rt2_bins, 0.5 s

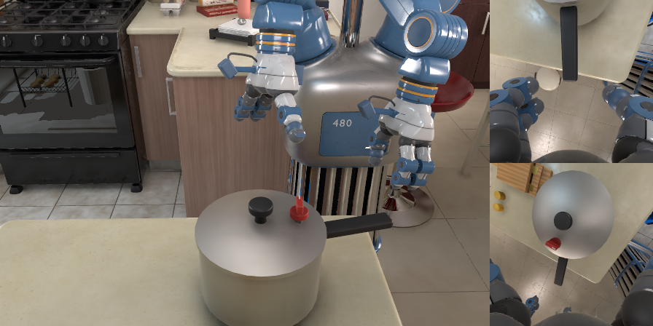R 550 -249 303, 31 -8 -95, -90 -36 -26, 115, tips 0 -92 100, 15 91 103, -16 91 103. L 541 -39 224, 19 -20 -96, -96 -24 -14, 70, tips 0 47 116, 15 -45 118, -15 -45 117. Camera 1184 -293 641, -84 1 -54, 1 100 -1

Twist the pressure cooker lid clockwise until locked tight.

1 128 128 128 128 128 128 0 128 128 128 128 128 128 128 128 128 128 128 128 128 128 128 100 128 128 128 128 128 128 128 128 128
